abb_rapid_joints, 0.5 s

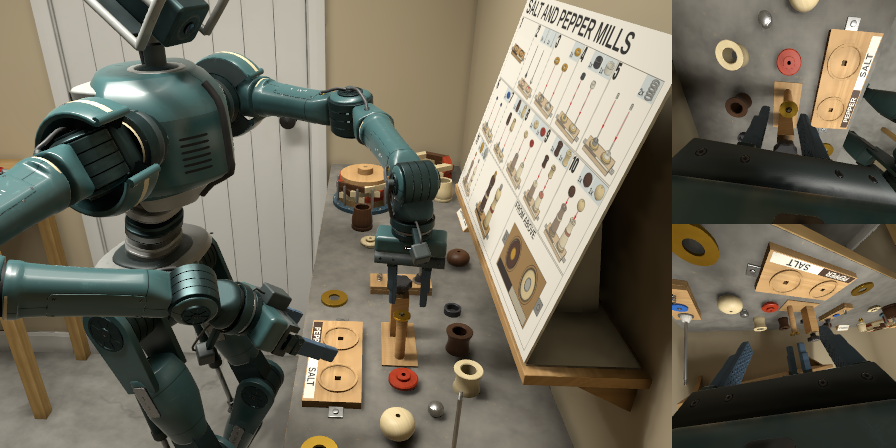R joints 114 90 -135 128 -84 24 -24, 406 -246 145, 51 60 -62, -77 64 -1, 94. L joints 91 -11 -98 48 -85 85 -25, 524 -93 136, 1 0 -100, -99 -10 -1, 40. Torso joints 455. Base. Camera 646 -853 662, -28 85 -45, 95 31 0
T_ROB_R: MoveAbsJ [113.8,90.1,-134.5,128.1,-84.2,23.9,-24.0], vmax, fine, tool0;
T_ROB_R: g_MoveTo 93.6;
T_ROB_L: MoveAbsJ [90.6,-10.8,-97.6,48.2,-84.9,84.6,-25.4], vmax, fine, tool0;
T_ROB_L: g_MoveTo 39.8;
Set_torso [454.9];
Set_base [0.0,0.0,0.0];

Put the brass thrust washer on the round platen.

T_ROB_R: g_MoveTo 94.1;
T_ROB_L: MoveAbsJ [90.3,-10.1,-97.9,49.8,-85.3,83.8,-24.5], vmax, fine, tool0;
Set_base [0.1,-0.2,0.0];
